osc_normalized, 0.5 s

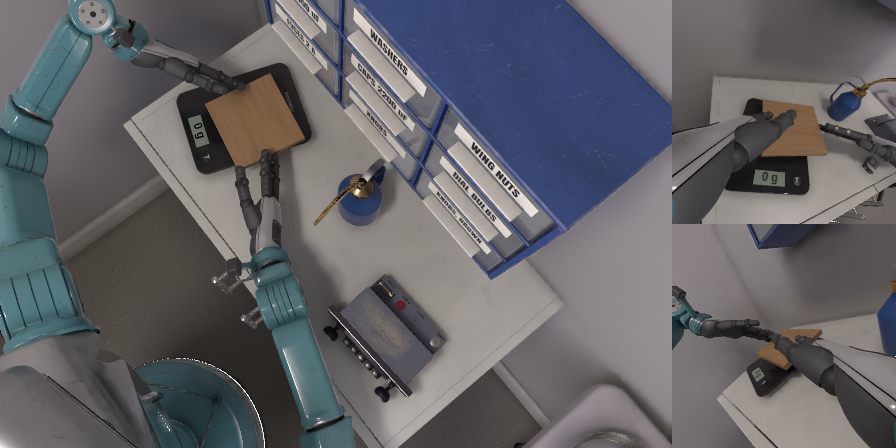R 396 346 61, -54 74 -40, 82 57 -4, 49, tips 69 88 86, 34 145 94, 4 157 97. L 396 497 101, -14 -82 -56, -87 -17 46, 48, tips 68 -88 86, 34 -145 95, 6 -157 97. Camera 442 -3 1084, 10 22 -97, 92 -40 0

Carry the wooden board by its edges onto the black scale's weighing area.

[0.036, 0.170, -0.183, -0.009, 0.002, 0.009, 0.05, 0.000, 0.000, 0.000, 0.000, 0.000, 0.000, 0.000, 0.000, 0.000, 0.016, 0.156, -0.184, 0.003, -0.001, 0.039, 0.30, 0.000, 0.000, 0.000, 0.000, 0.000, 0.000, -0.004, 0.002, 0.003]
